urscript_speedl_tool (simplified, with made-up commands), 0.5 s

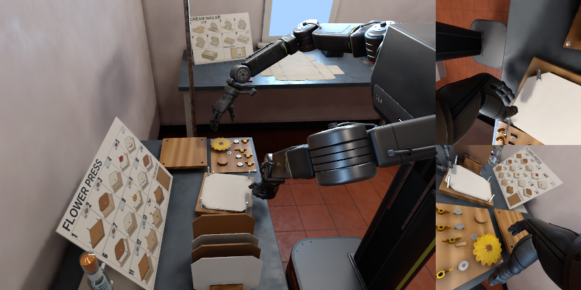R 21 629 956, 0 100 0, -74 0 -67, 81, tips 12 -11 103, 20 89 104, 5 90 105, -8 34 55, -18 33 50. L 116 689 653, -57 57 59, -65 -75 9, 12, tips 13 -27 104, 20 -52 105, 6 -51 105, -9 -34 55, -18 -32 50. Base. Camera 736, 0 61 79, 100 0 0

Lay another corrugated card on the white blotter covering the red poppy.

right: speedl(in_tool([0.000, 0.000, 0.000, 0.00, 0.00, 0.00]), a=5)
right: rq_move(0)
right: set_thumb([0.000, 0.000, 0.000])
right: set_index([0.000, 0.000, 0.000])
right: set_middle([0.000, 0.000, 0.000])
right: set_ring([0.000, 0.000, 0.000])
right: set_little([0.000, 0.000, 0.000])
left: speedl(in_tool([0.003, 0.002, 0.004, 0.00, 0.00, 0.00]), a=5)
left: rq_move(217)
left: set_thumb([0.000, 0.000, 0.000])
left: set_index([0.000, 0.000, 0.000])
left: set_middle([0.000, 0.000, 0.000])
left: set_ring([0.000, 0.000, 0.000])
left: set_little([0.000, 0.000, 0.000])
set_base([0.000, 0.000, 0.000])
